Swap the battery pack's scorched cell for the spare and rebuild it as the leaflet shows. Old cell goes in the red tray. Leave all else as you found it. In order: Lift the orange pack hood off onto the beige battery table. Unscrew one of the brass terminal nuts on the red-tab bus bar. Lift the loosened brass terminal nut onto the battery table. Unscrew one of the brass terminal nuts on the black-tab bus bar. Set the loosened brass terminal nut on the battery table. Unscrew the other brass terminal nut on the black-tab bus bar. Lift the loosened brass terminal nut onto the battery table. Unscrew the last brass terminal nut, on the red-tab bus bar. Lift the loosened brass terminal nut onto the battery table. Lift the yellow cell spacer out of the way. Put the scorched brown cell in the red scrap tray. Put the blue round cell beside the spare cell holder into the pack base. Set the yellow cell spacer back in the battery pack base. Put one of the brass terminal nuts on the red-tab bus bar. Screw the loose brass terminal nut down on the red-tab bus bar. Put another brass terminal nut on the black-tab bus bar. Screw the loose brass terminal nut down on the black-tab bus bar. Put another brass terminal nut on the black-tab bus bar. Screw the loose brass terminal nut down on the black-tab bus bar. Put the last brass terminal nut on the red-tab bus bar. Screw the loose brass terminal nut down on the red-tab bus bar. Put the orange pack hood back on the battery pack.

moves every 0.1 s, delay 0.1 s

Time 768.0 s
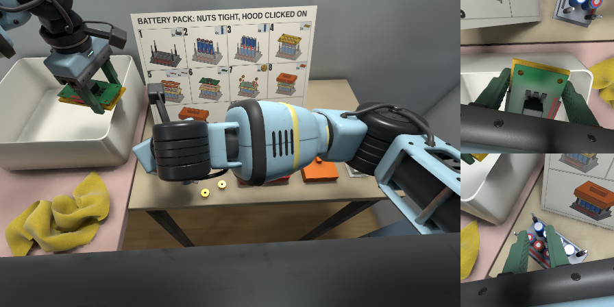C558 R460599319458571556580500560024e559570301 L431589343500600500478500403069e382533282 E497558

R501502500
hold
hold
R499504499
R498508498
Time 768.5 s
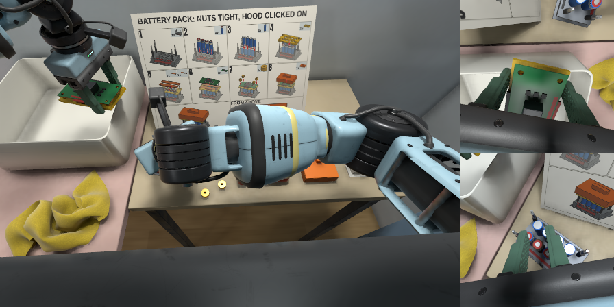C558 R460600319458571557580500560024e559571301 L431589343500600500478500403069e382533282 E497558

R497512497
R497514497
R499513499
R500511500
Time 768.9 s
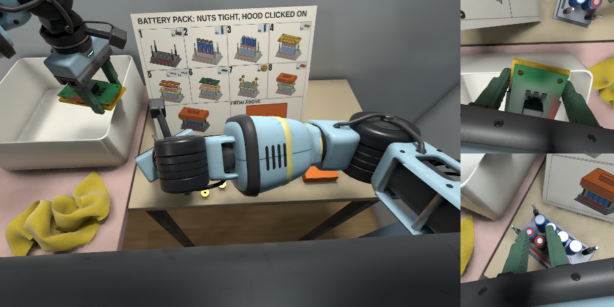C558 R459605318458571556580500560024e558574300 L431589343500600500478500403069e382533282 E497558

R500510500
R500507500
hold
hold
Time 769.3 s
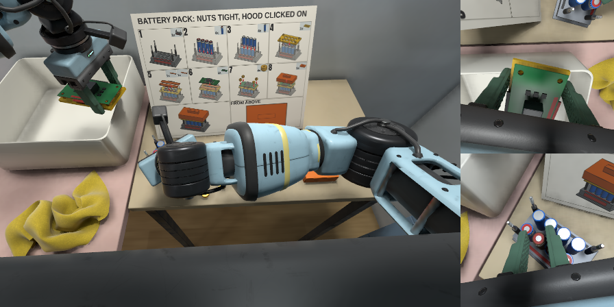C558 R459609318458571556580500560024e558576299 L431589343500600500478500403069e382533282 E497558

R500500500500501500486
hold
hold
hold
